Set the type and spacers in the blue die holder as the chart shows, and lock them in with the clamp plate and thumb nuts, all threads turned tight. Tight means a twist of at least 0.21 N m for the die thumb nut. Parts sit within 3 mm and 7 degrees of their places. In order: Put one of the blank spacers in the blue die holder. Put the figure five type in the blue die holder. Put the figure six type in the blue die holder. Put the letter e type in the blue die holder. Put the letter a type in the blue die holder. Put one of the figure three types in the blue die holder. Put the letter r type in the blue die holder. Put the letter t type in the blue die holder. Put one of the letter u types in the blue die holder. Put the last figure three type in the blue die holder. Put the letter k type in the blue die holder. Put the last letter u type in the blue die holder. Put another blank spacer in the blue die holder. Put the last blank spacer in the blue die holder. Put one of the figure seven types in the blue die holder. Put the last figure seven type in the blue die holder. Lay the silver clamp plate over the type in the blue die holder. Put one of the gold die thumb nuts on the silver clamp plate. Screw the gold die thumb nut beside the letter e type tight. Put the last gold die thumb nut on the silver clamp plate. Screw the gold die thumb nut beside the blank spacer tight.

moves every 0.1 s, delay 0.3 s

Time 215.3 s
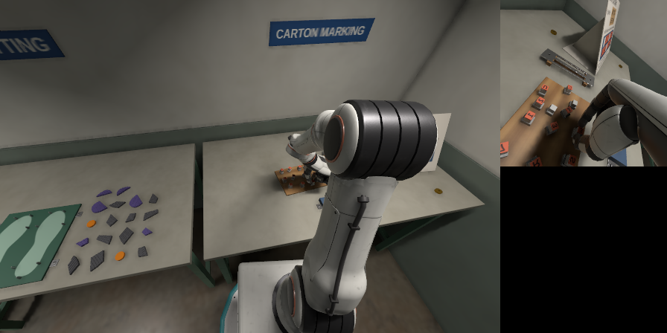C548 R576672385500600500598500519004t521548676i523582678m508562605r486557594l470555584e539538296

Rt501506498i501492497m500500496r500500496l500501497
R500499499t501510497i502491497m500499495l501500496
R500493499m500500495r500500496l501501496
R501485499500501500500m500500495r500500496l501501496
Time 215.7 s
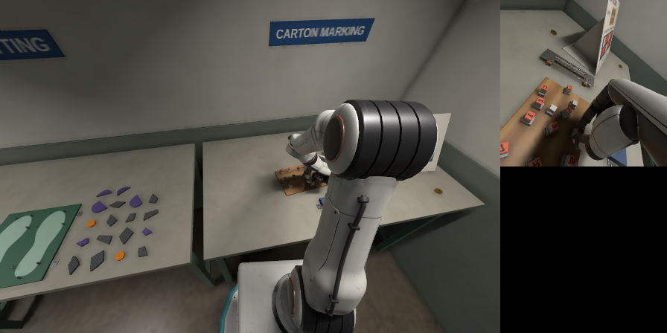C548 R576672385500600500598500519002t521547676i523579678m509562605r486557594l470555584e539538296

R503477498500506500500i501491497m500500496r500500496
R505474495500512500500m500500496r500501496l500501497
R511477490500522500500m500500496r500501496l500501497
R516483486499530501500
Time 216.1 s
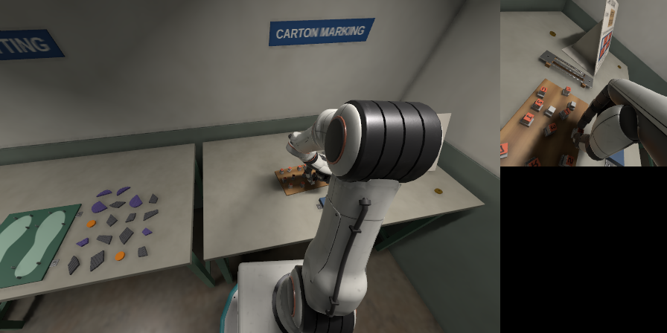C548 R576669385501600500598499519000t521549676i524579678m509562599r486557589l470556580e539537294

R519489484499533501500m500500496r499501496l500501497
R520492483499533500500m500500496l500501497
R521496482499533500500
R522498482499534500500m500501497r500502498l500501498
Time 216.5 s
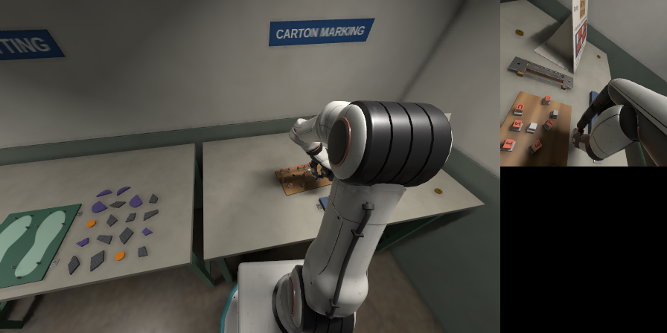C548 R581659381500600501599500488000t521549676i523578678m509562594r486558584l470558576e540537294

R521500482499534500500
R521502482499534500500
R521504482499534500500m500501499r499502499
R520506483499533501500
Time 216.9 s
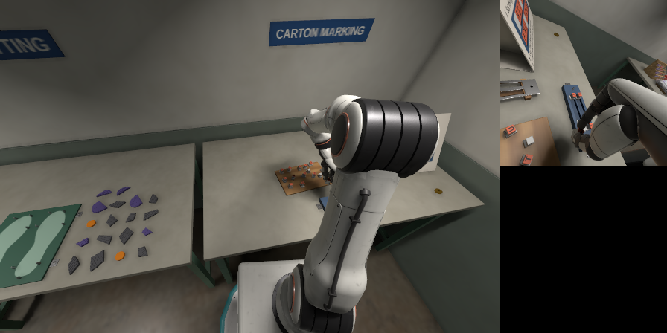C548 R590657374500600501581500441000t521549676i523578678m509562590r486558581l469559573e544540300

R517508485499530501500
R515509487499526500500
R510510491499519500500
R505509494500512500500
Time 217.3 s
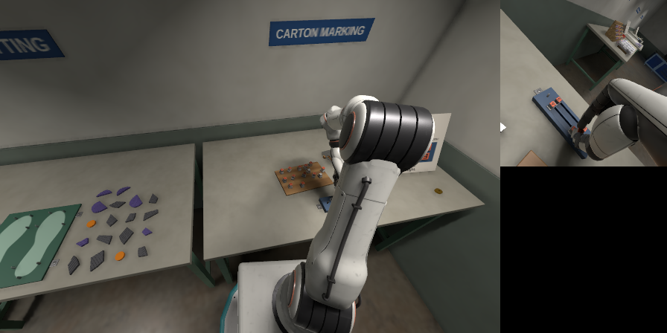C548 R599659366500600500536500407001t521549676i523578678m509564589r485561580l469559572e554546309

R501505497
hold
R500499499500500500500
hold
